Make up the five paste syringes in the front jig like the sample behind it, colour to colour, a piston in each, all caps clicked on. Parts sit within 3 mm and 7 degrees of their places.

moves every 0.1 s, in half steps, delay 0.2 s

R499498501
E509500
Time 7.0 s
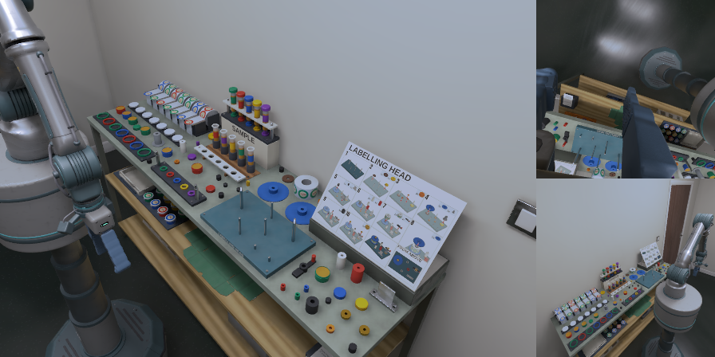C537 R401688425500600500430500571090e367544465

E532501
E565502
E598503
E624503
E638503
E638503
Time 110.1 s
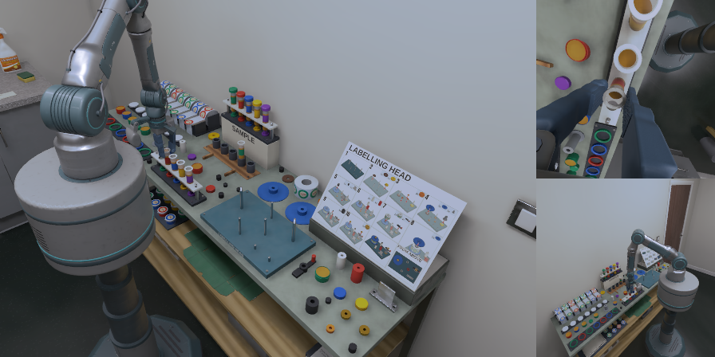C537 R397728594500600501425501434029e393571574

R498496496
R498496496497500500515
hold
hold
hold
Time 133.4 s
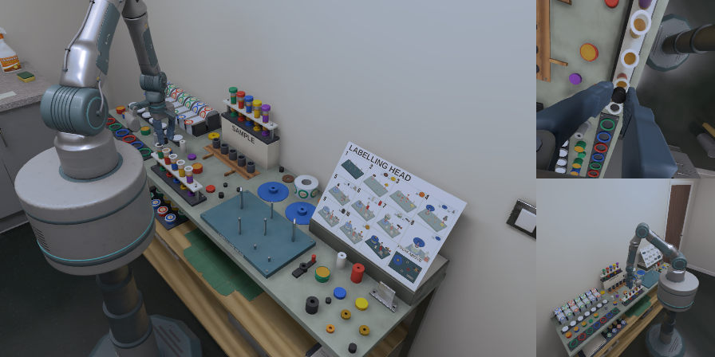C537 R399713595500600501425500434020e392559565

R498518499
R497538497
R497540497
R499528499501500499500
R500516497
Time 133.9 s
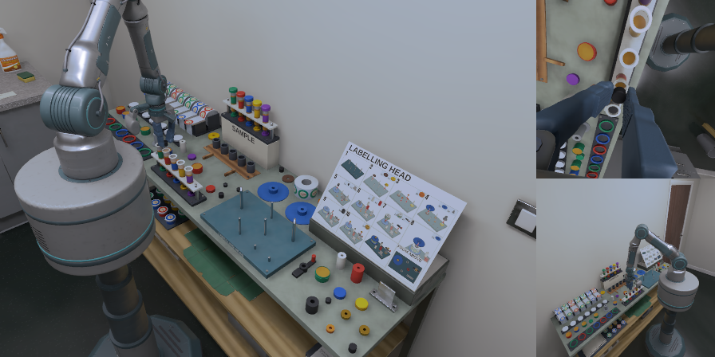C537 R398719595500600500425500434020e392564569

R500508497
R500502497
hold
hold
R500498497500500500513
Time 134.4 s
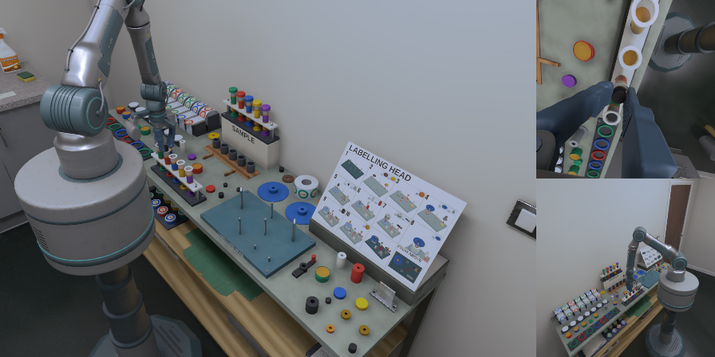C537 R398723595500600501425501434020e393567571

hold
hold
hold
R502484494
R506458490
R532446475
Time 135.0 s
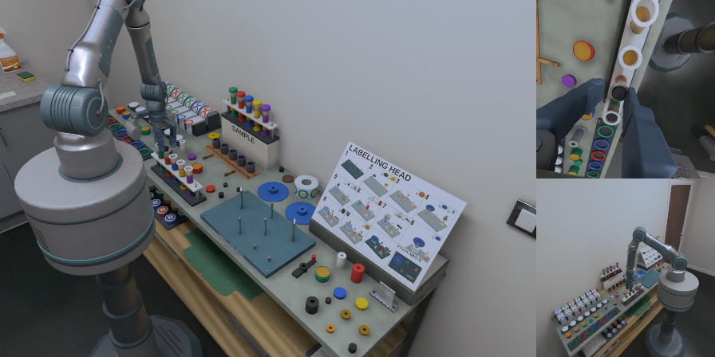C537 R398722595500600501425501434033e393566571

R568456456
R601476440
R619496435
R622512432
R620522430
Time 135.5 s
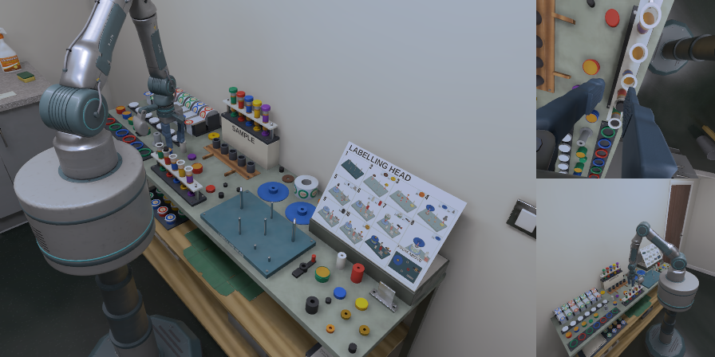C537 R418714584500600501425501434033e407558559

R618538433
R612556436
R597580445
R575602457
R548606473
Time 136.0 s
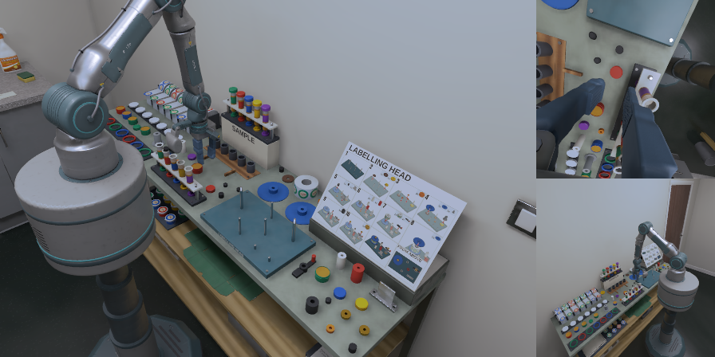C537 R446724569500600501425501434033e434570552

R520590486
R505558494
R498526499
hold
hold
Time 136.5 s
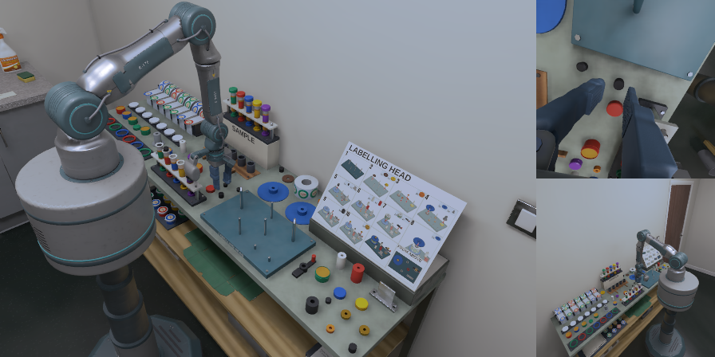C537 R455746563500600500425501434033e444588554

hold
hold
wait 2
R497498500
hold
hold
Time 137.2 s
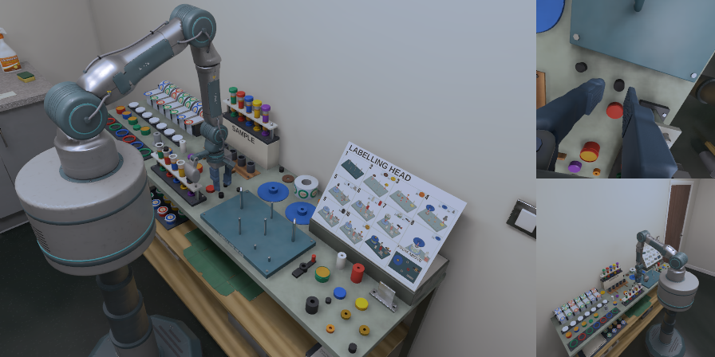C537 R455746564501600501425501434033e444588554

hold
R499516499
R499534499
R500546500
R500544500
R501532501
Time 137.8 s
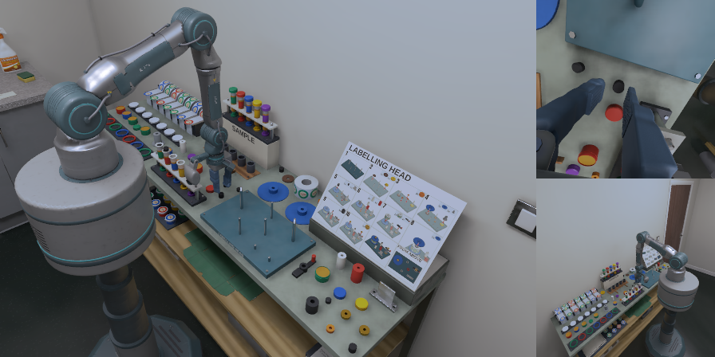C537 R455752564501600500425501434033e446594556

R504516501
hold
hold
hold
hold
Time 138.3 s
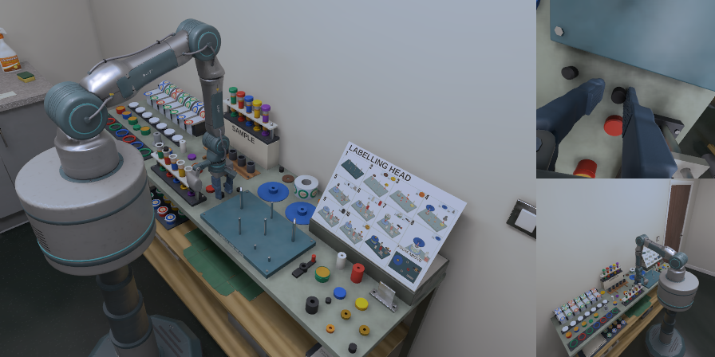C537 R456757564501600501425501434033e447599556

R497498500500500500485
hold
R499498499
hold
R499492499
R496468499
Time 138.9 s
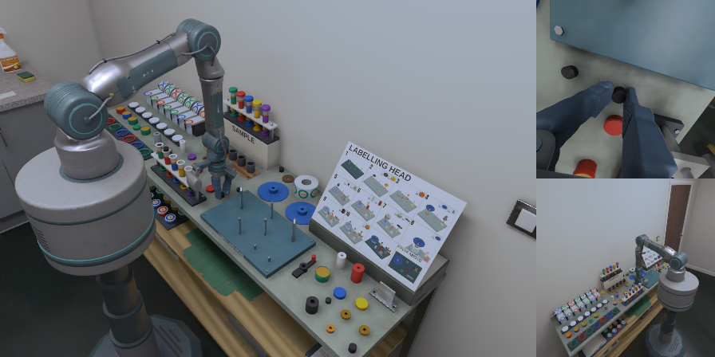C537 R456757565501600501425501434020e447599556

R493440499
R482406500
R467384498
R449378497
R435382496
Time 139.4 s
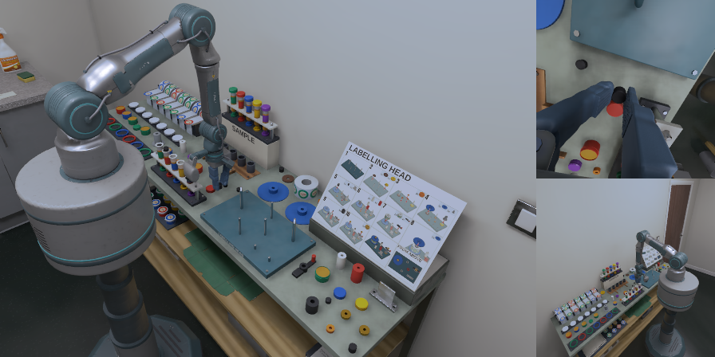C537 R451736564501600501425501434020e441581554

R422388498
R416398498
R420422496
R430452497
R453494499
